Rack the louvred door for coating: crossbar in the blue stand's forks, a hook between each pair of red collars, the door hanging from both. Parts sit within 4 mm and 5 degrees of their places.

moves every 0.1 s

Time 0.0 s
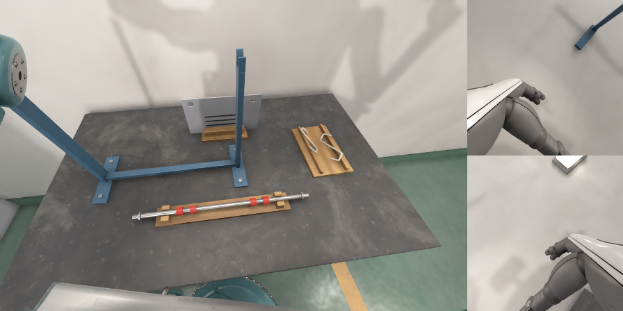C555 R609523298424490564565488575096t515488623i521606624m504606625e606598232 L490466335583497556556522420096t515512623i521394624m504394625e422529306

hold
R500497499e502496493 L500496499e510503502
R500489498e505487483 L500488497e525505504
R500480498501500500500e507477478 L500480496501500500500e535502502
R500475498e508472479 L500475497e537497499
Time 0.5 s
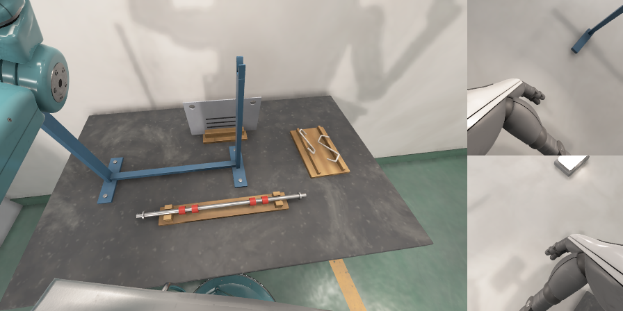C555 R609522300424490564565487575096t515488623i521606624m504606625e608598229 L490465336583497556555523420096t515512623i521394624m504394625e431535310

R500474500e509471482 L500474501e537493496
R500476501e509471484 L500477502e536492494
R500482502e505475485 L501482503e533495493
R500490502499500500500e499481486 L501490503e531501491
Re499490490 L500498503499500500500e524504493
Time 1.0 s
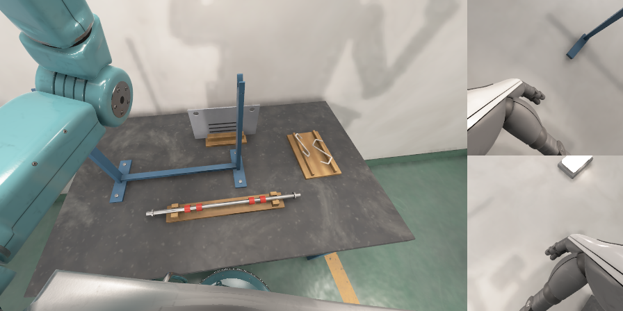C555 R609523306424490564564488576096t515488623i521606624m504606625e612595225 L491466342583497556555522420096t515512623i521394624m504394625e450544311

Le511503498
hold
hold
hold
B498500503
